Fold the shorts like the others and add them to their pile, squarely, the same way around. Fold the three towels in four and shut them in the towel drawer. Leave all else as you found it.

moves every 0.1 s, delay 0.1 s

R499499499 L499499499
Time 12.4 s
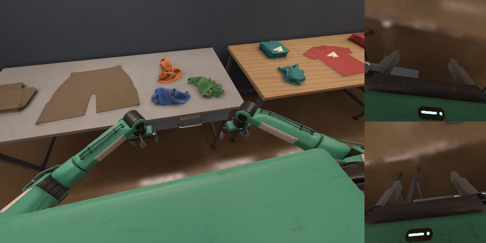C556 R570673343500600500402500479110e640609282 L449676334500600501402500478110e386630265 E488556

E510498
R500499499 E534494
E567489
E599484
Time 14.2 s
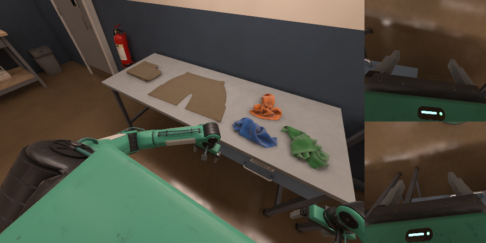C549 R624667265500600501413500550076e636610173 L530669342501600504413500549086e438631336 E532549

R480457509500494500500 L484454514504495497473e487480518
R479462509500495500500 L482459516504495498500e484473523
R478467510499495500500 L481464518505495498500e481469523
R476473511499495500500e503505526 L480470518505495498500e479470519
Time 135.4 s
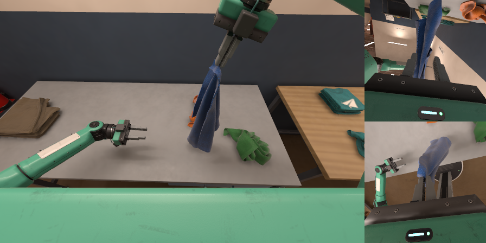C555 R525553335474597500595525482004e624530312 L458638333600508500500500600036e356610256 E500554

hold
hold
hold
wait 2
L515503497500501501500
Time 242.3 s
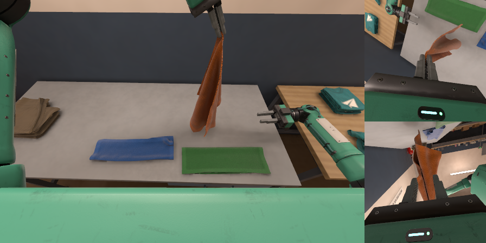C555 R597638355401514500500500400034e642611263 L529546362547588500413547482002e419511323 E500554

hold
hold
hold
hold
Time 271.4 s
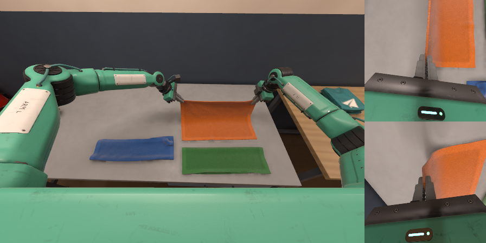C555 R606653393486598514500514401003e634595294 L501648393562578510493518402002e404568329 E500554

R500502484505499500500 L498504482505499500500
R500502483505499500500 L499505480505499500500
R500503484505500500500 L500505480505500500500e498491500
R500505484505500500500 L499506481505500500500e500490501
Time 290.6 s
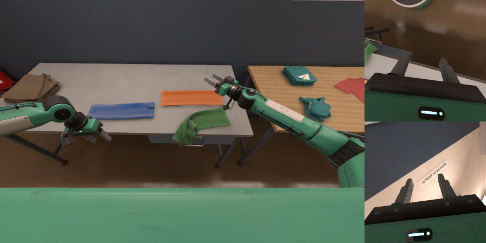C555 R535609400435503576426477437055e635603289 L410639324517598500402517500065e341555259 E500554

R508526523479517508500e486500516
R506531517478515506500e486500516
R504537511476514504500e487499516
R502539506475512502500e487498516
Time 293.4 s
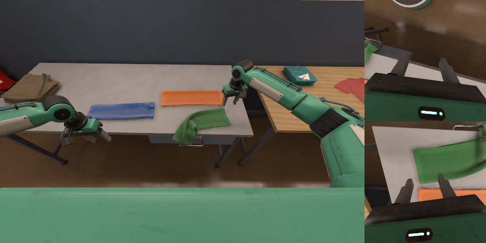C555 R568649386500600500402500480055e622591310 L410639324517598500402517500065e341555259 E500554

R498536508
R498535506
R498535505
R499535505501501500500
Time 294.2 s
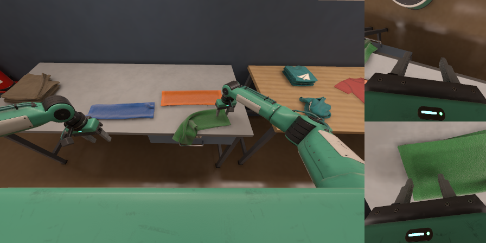C555 R566680392500600500402500482055e610604312 L410639324517598500402517500065e341555258 E500554

hold
hold
hold
hold
R500501500
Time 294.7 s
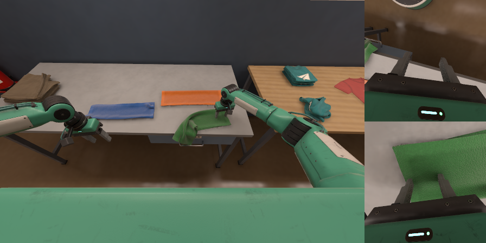C555 R566684392500600500402500482055e608606312 L410639324517598500402517500065e341555258 E500554

R500502499
R501503499
R501503499
hold
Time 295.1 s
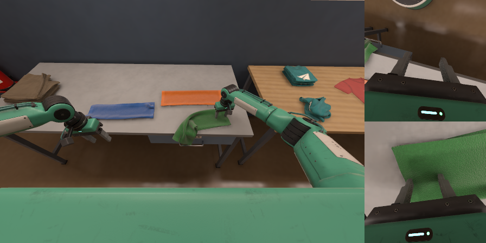C555 R566685392500600500402500482055e607606312 L410639324518598500402518500065e341555259 E500554

R501502499
hold
hold
R501502499500500500490
R501502499500500500490
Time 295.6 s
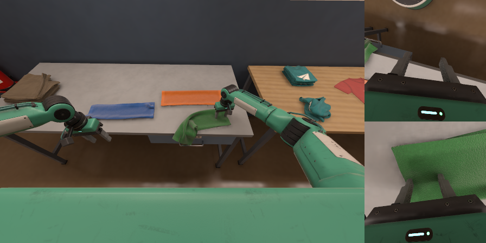C555 R565685393500600500402500482046e607606312 L410639324518598500402518500065e341555259 E500554

R501503498500500500490
hold
R501502499500500500497
R502503499500500500504
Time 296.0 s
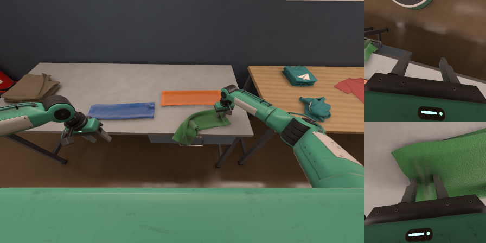C555 R565685393500600500402500482036e607606312 L410639324518598500402518500065e341555259 E500554

hold
hold
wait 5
R502503498500500500490
R502503498500500500490
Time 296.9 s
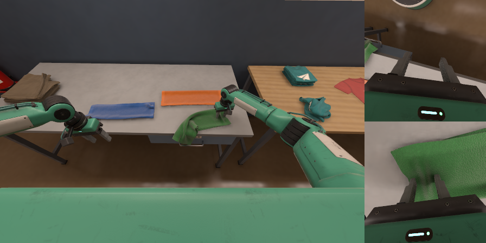C555 R565685393500600500402500482040e607606312 L410639324518598500402518500065e341555259 E500554

R501503498500500500490
hold
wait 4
R502503498500500500503
hold
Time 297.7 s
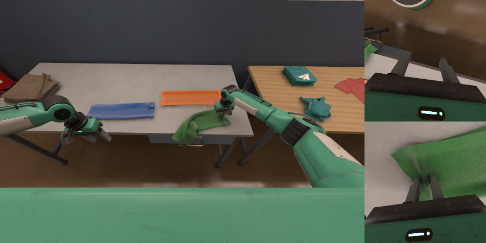C555 R565685393500600501402500482023e607606312 L410639324518598500402518500065e341555259 E500554

hold
R501503498499500500490
R501503499499500500490
R501503499500500500490
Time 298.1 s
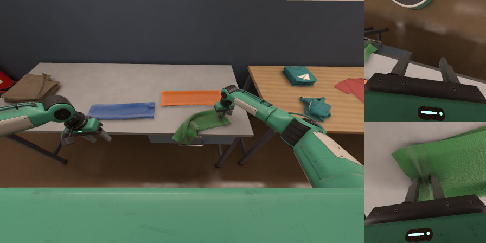C555 R565685393500600500402500482018e607606312 L410639324518598500402518500065e341555259 E500554

hold
hold
R501500499
hold
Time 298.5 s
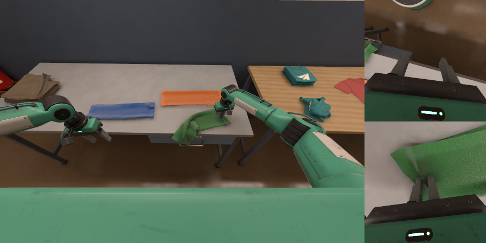C555 R565684393500600501402500482012e607606312 L410639324518598500402518500065e341555259 E500554

hold
hold
hold
R501501499500500500494
R501501499500500500494
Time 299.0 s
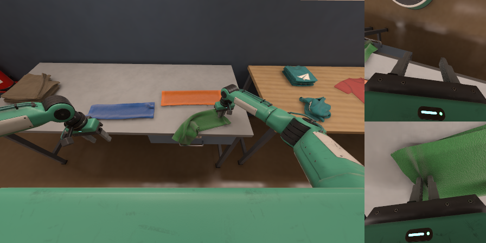C555 R565684393500600501402500482012e607606312 L410639324518598500402518500065e341555259 E500554

R501502499500500500495
R501503499500500500495
R501503499500500500495
hold
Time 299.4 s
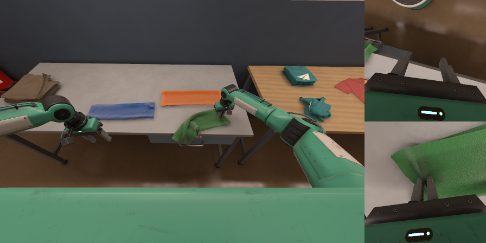C555 R565684393500600501402500482008e607606312 L410639324518598500402518500065e341555259 E500554

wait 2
R501486499500500502500
R500473499500500504500
R500466499500499505500
R500465498500499505500
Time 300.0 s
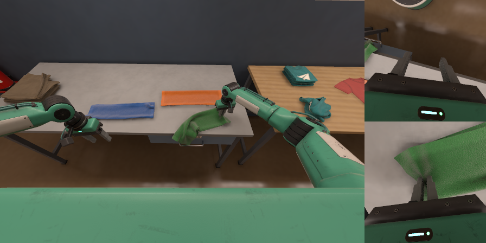C555 R565677392496600501402496482008e611604311 L410639324518598500402518500065e341555258 E500554

R499464498500500505500
R499464499499500505500
R498464500499500506500
R497465500499501506500e507487502
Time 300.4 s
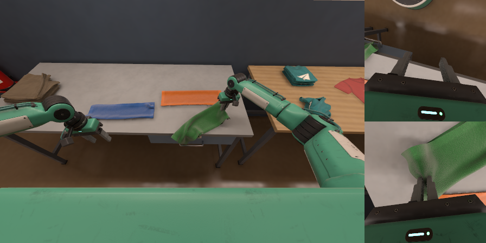C555 R564664392490600500402490482008e615600311 L410639324517598500402518500065e341555258 E500554

R494465499500502506500
R492464499500502506500
R490464498499501506500
R488464499499501506500
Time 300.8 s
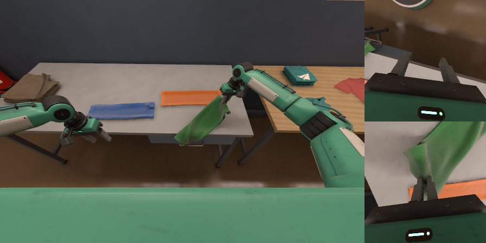C555 R562649392482598500403482484008e618596311 L410639324517598500402517500065e341555258 E500554

R487465500500502507500
R486467499500502507500
R487467499500501506500
R486468499499501506500
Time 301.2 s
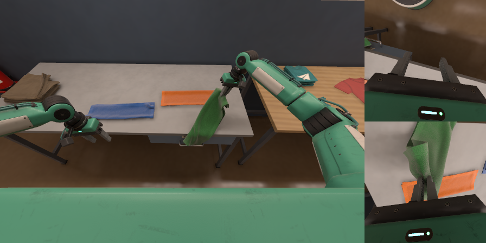C555 R555633392472596500405473486008e618592313 L410639324517598500402517500065e341555258 E500554

R485469498499501505500
R483470498499502504500e494490508
R481469498500502504500e493489509
R480470498500501505500
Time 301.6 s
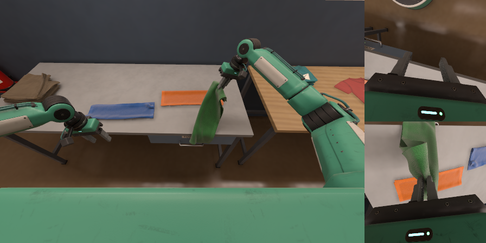C555 R549621392467594500406467488008e617589315 L410639323517598500402517500065e341555258 E500554

R478470497499501505500
R476472496499502505500
R475472497500502504500
R474473497500501504500
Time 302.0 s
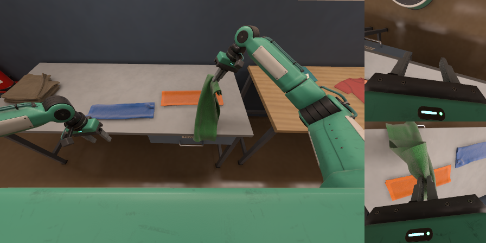C555 R540609391461592500408461490008e613586318 L410639323517598500402517500065e341555258 E500554

R473474496499501505500
R473475496499502505500
R473477496499502504500
R473479496499501504500
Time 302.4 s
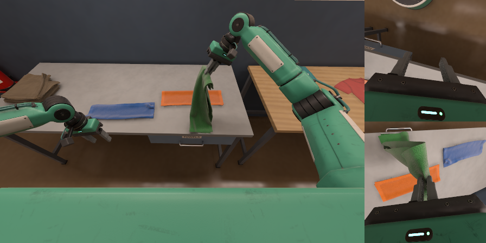C555 R528598390456590500411456493008e607583323 L410639323517598500402517500065e341555258 E500554

R472480496500501504500
R472481496500502503500e483491510
R471481496499502502500
R470481496
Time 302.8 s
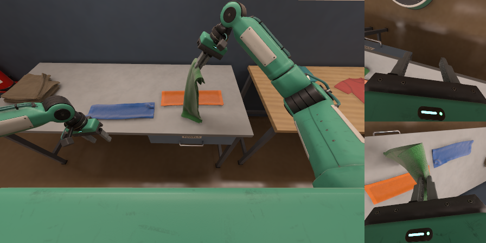C555 R516590389452588500412452495008e600580327 L410639323517598500402517500065e341555258 E500554

R468483496499502501500
R468484496500502502500
R468487496500502502500
R468490496499502502500
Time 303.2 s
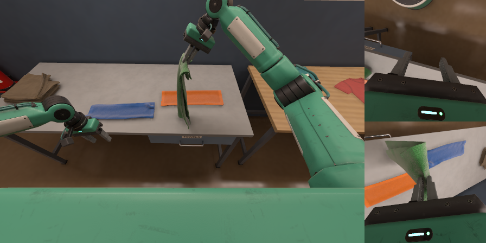C555 R500582388451587500413451497008e588575332 L410639323518598500402518500065e341555258 E500554

R468494496
R468497496
R467499496
R466499496
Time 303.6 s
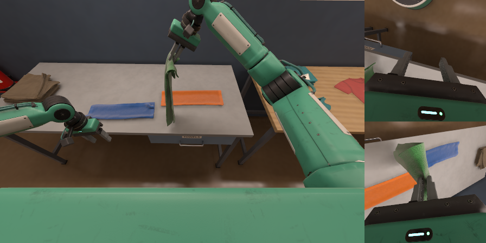C555 R485580386450587500413450499008e577574334 L410639323517598500402517500065e341555258 E500554

R466499496e473493504
R469498496e475493503
R482498497e483495502
R495499498
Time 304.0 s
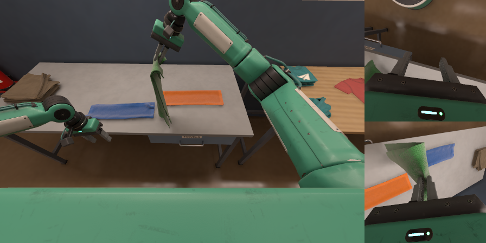C555 R473580385450587500413450499008e569571335 L410639323518598500402518500065e341555258 E500554

hold
R502499499
R501498499
hold
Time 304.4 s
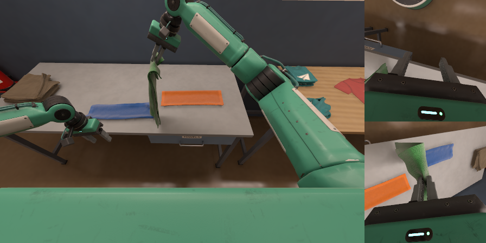C555 R471581385450586500414450499008e567571335 L410639323517598500402517500065e341555258 E500554

hold
hold
hold
hold
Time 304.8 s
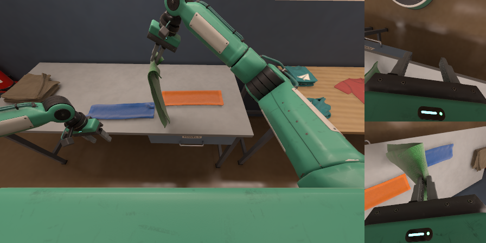C555 R471580385450587500413450499008e567571335 L410639323518598500402518500065e341555258 E500554

hold
hold
hold
hold
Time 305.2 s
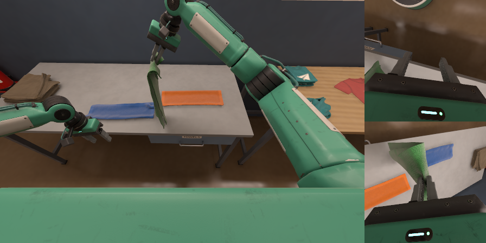C555 R471580385450587500413450499008e567571335 L410639323518598500402518500065e341555258 E500554

hold
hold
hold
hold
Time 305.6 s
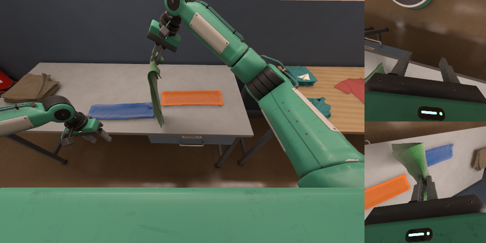C555 R471580385450586500414450499008e567571335 L410639323518598500402518500065e341555258 E500554

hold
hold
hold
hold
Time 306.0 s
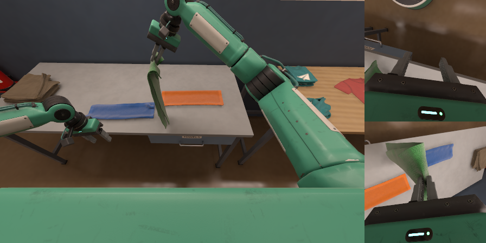C555 R471580385450587500413450499008e567571335 L410639323518598500402518500065e341555258 E500554

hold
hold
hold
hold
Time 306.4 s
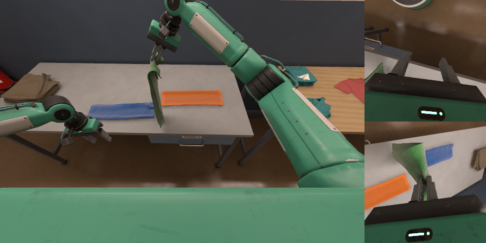C555 R471580385450587500414450499008e567571335 L410639323518598500402518500065e341555258 E500554

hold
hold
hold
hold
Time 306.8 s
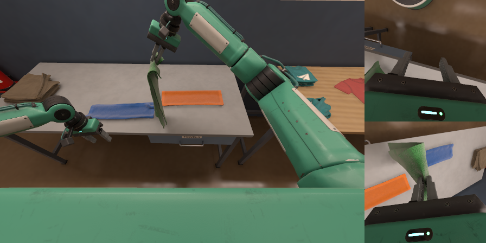C555 R471580385450587500414450499008e567571335 L410639323518598500402518500065e341555258 E500554

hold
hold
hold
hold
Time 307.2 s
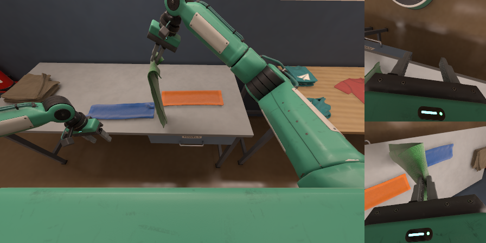C555 R471580385450587500414450499008e567571335 L410639323518598500402518500065e341555258 E500554

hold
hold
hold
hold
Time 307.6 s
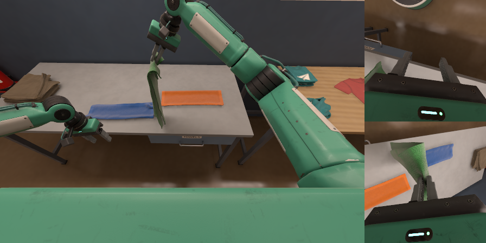C555 R471580385450587500414450499008e567571335 L410639323518598500402518500065e341555258 E500554

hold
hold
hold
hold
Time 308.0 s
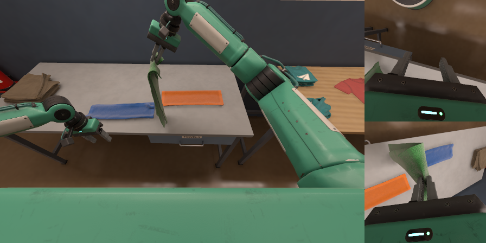C555 R471580385450587500414450499008e567571335 L410639323518598500402518500065e341555258 E500554

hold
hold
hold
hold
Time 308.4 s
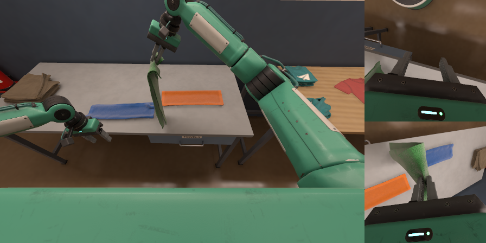C555 R471580385450587500413450499008e567571335 L410639323518598500402518500065e341555258 E500554

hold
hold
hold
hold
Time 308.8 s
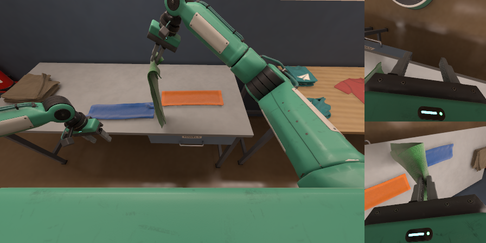C555 R471580385450587500414450499008e567571335 L410639323518598500402518500065e341555258 E500554

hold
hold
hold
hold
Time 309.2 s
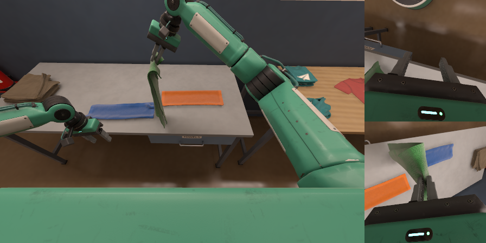C555 R471580385450587500414450499008e567571335 L410639323518598500402518500065e341555258 E500554

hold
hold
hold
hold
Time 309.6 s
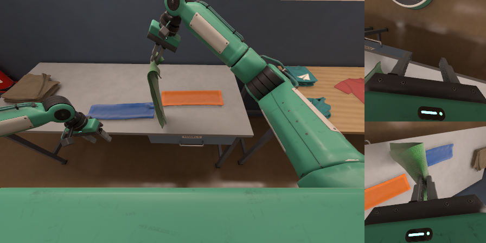C555 R471580385450587500413450499008e567571335 L410639323518598500402518500065e341555258 E500554

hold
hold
R511506502 Le500505500
R520512505
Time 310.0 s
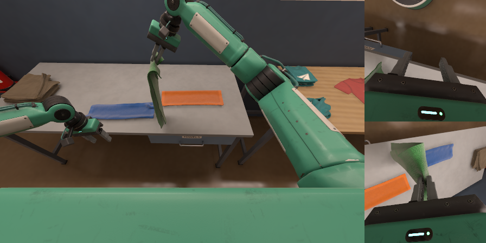C555 R471580386450587500413450499008e568572335 L410639323518598500402518500065e341555258 E500554

R525516506
R524515504
R524517502499501500500
R523517501
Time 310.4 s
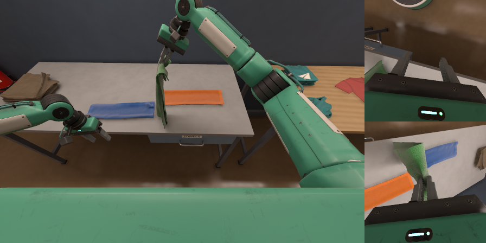C555 R481586388450586500414450499008e576576334 L410638323518598500402518500065e341555258 E500554

R522517501
R523517501
R523518500
R523518499
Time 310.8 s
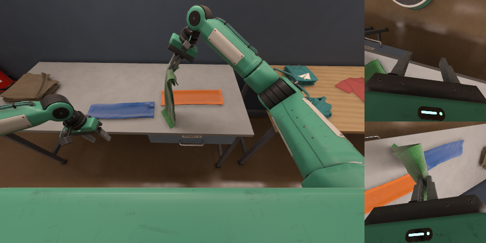C555 R490594389450587500413450500008e584582331 L410638323518598500402518500065e341555258 E500554

R524518499
R523517499
R523517499500500500500
R523518499500500499500e516506493
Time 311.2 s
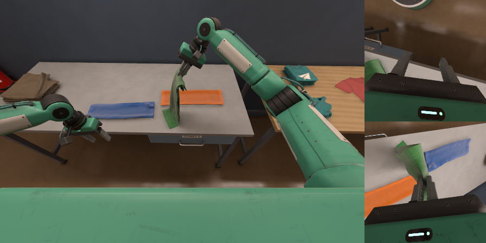C555 R500602389450587500413450500008e591587328 L410638323518598500402518500065e341555258 E500554

R523518499
R523517499
R523518498
R523518499500501499500
